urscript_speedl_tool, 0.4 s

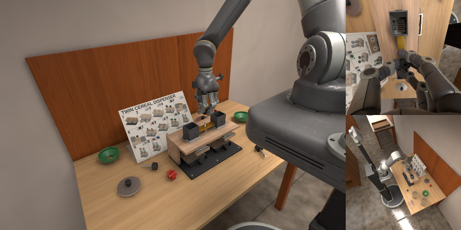R 123 398 764, 0 100 0, 45 0 -89, 25, tips 0 -21 175, 30 -7 174, 0 27 179, -30 -3 174. Base. Camera 678, -4 48 88, 100 8 0

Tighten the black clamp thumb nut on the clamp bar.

speedl(in_tool([0.015, -0.013, 0.115, 0.00, 0.00, -0.56]), a=5)
rq_move(238)
set_thumb([0.000, 0.000, 0.000])
set_index([0.000, 0.000, 0.000])
set_middle([0.000, 0.000, 0.000])
set_ring([0.000, 0.000, 0.000])
set_base([0.000, 0.000, 0.000])
